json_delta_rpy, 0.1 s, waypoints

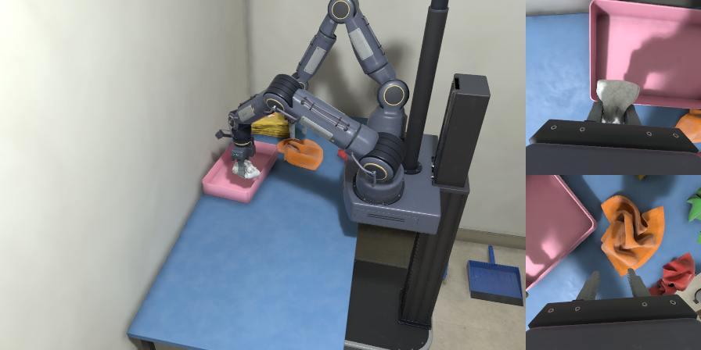R 399 -229 153, 0 0 -100, -64 -77 0, 51. L 554 17 119, 0 0 -100, -10 -100 0, 29. Base. Camera 74 1348 1159, 23 -76 -60, -96 -27 -3

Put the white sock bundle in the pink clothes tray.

{"right": {"position": {"x": -0.6, "y": -0.5, "z": -0.7}, "rotation": {"roll": 0.0, "pitch": -0.2, "yaw": -0.8}}, "left": {"position": {"x": 42.6, "y": -3.6, "z": 0.0}}, "base": {"forward": -0.2, "left": 0.1, "turn_left": 0.0}}
